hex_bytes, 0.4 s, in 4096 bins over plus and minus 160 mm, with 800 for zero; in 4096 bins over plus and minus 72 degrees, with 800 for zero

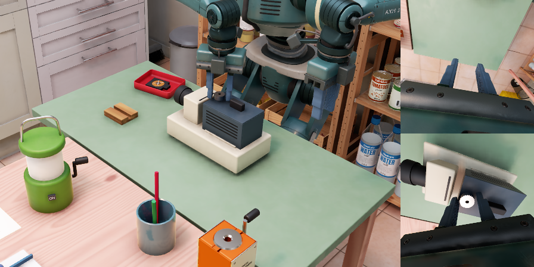R 66 700 1199, 0 100 0, 97 0 -22, 35. L 272 610 994, -1 100 -1, 69 1 72, 36. Base. Camera 854, 1 56 83, 100 -3 0

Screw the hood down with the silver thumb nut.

8008008007FC80148BD07800800800800800800AC7800800800
